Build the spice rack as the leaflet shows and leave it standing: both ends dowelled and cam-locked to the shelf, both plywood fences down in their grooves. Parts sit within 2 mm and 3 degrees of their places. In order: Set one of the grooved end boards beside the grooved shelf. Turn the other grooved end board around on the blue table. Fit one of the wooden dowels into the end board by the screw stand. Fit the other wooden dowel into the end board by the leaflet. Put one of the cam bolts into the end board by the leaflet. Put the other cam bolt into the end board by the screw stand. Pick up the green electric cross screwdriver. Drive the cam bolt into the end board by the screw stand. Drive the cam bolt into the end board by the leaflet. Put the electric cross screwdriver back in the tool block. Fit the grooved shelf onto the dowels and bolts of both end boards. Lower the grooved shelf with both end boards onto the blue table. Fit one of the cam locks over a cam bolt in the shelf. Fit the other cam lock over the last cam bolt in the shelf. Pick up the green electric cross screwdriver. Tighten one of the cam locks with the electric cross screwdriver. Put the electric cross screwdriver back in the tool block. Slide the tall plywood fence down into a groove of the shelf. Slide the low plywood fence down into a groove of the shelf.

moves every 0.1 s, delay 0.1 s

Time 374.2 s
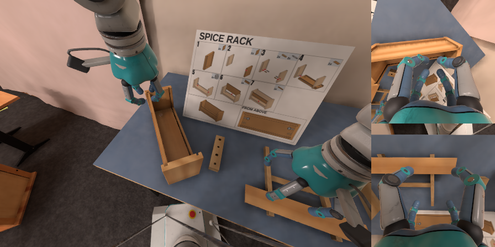C551 R557575266501600499457502590093t500446623i553500623m500552623r448500623e624494278 L477550314496597524413485547026t500519623i519500623m500480623r480500623e409486290 E495552

R497511487t500504500i485500499m500486499r515500499
R499504495t500502500i498500500m500499500r501500500
R499501498t500506500i494500500m500494500r505500500
Rt500502500i505500500m500505500r494500500
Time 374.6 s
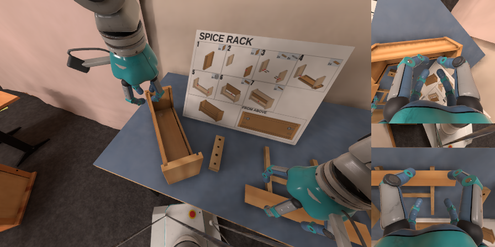C551 R555579262500600500457500590083t500449623i545500623m500545623r456500623e622502275 L477550314496597524413485547026t500519623i519500623m500480623r480500623e409486290 E495552

Ri504500500m500504500
hold
hold
hold
R500508499r499500500
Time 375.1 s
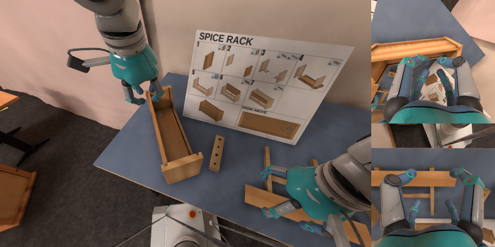C551 R555579261500600500457500590085t500451623i549500623m500549623r451500623e622502275 L477550314496597524413485547026t500519623i519500623m500480623r480500623e409486290 E495552

R500517499501500500500e496507498
R500521499
R500520500
R500515499
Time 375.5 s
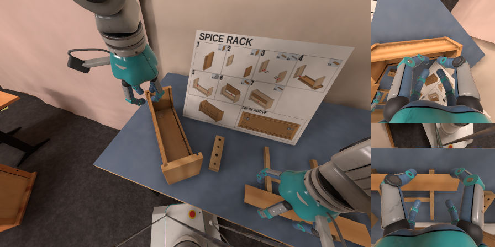C551 R555586262500600500457500590085t500451623i549500623m500550623r451500623e621505274 L477551314496597524413485547026t500519623i519500623m500480623r480500623e409486290 E495552

R501510499
R501506499
R500503499
hold
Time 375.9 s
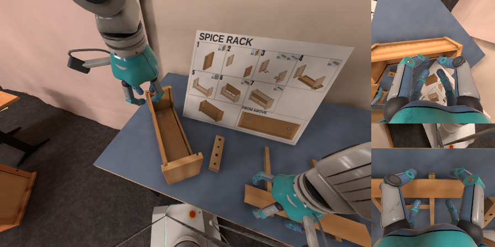C551 R555592262500600500457500590085t500451623i549500623m500550623r451500623e620507273 L477551314496597524413485547026t500519623i519500623m500480623r480500623e409486290 E495552

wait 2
Rt500505500i495500500m500496500r505500500
hold
Rm500496500r505500500
Rt500505500i495500500m500495500r505500500
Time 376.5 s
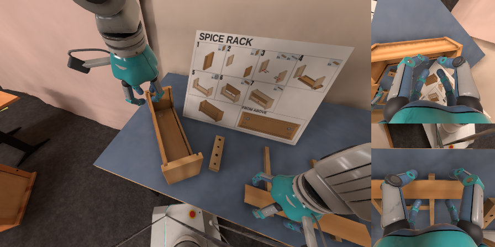C551 R555592261500600500457500590080t500454623i547500623m500547623r453500623e620508273 L477551314496597524413485547026t500519623i519500623m500480623r480500623e409486290 E495552

Rt500505500i495500500m500495500r505500500
Rt500505500i495500500m500495500r505500500
Rt500505500i495500500m500495500r505500500
Rt500505500i495500500m500495500r505500500
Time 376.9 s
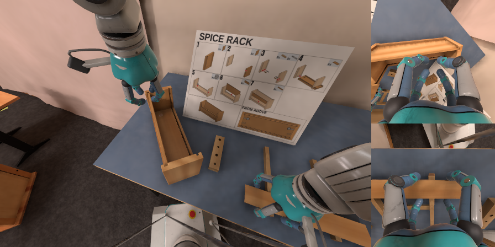C551 R555592261500600500457500590068t500460623i540500623m500541623r459500623e620508273 L477551314496597524413485547026t500519623i519500623m500480623r480500623e409486290 E495552

Rt500500499i495500500m500495500r500500501
Rt500502500i498500500m500497500r502500500
Rt500506499i493500499m500493499r508500499
Rt500510498i488500497m500488497r514500497
Ri487500497m500487497
hold
Ri489500498
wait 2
R500493499 L501491501498510502500t500501500
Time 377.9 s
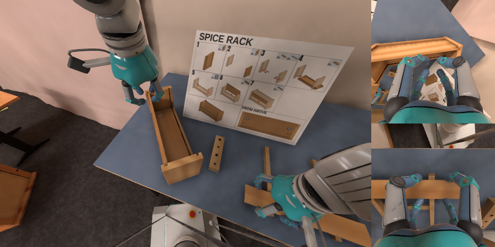C551 R555592261500600500457500590062t500463623i537500623m500539623r461500623e620508273 L477551314496597524413485547026t500519623i519500623m500480623r480500623e409486290 E495552

R498484500 L502484504496520505500
R492471504502497503500 L503478506496527506500
R484461510505492506500e501483513 L503476507495531507500
R472462519509485511500e496483517 L503475507494533507500
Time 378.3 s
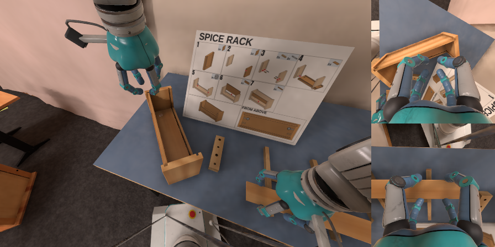C551 R553583263497600503454496589062t500463623i537500623m500538623r461500623e621505274 L478544316496598520433482572027t500520623i519500623m500480623r480500623e410480292 E495552

R461469526513479515500e492486518 L504475507494533507500
R457472529514476517500 L504474507494533507500
R457472528515475518500 L504474507495533508500
R463472525515476518500 L504475506495533508500
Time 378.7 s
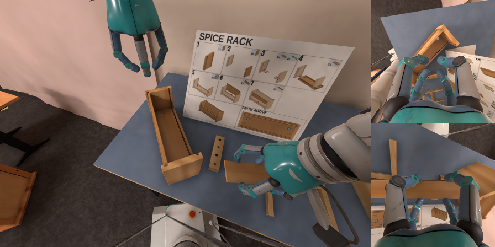C551 R535569275472594516433468567062t500463623i537500623m500538623r461500623e618498282 L480533320493599514479485597027t500520623i519500623m500480623r480500623e413470295 E495552

R472472521515477517500 L504476506494533507500
R481471517516476517500 L504477506494533507500
R489471513517476516500 L503480505495533507500
R493471511517477516500 L503483505495533506500
